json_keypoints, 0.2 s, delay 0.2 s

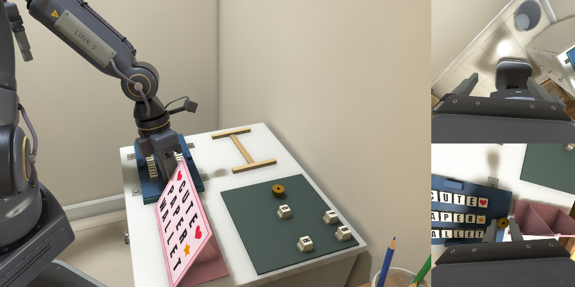R 318 -341 765, -8 -26 -96, -48 -84 26, 26. L 368 168 958, 0 0 -100, 0 -100 0, 110. Base. Camera -94 -667 1226, 72 37 -58, 46 -89 -1
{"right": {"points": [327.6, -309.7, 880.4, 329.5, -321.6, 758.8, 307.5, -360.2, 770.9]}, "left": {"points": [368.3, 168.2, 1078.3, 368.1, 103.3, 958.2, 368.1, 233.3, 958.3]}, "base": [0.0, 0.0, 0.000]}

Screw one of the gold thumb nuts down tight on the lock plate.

{"right": {"points": [328.6, -309.8, 880.1, 331.6, -326.9, 759.7, 305.6, -355.4, 769.7]}, "left": {"points": [368.4, 168.0, 1078.2, 368.3, 103.1, 958.1, 368.3, 233.1, 958.2]}}
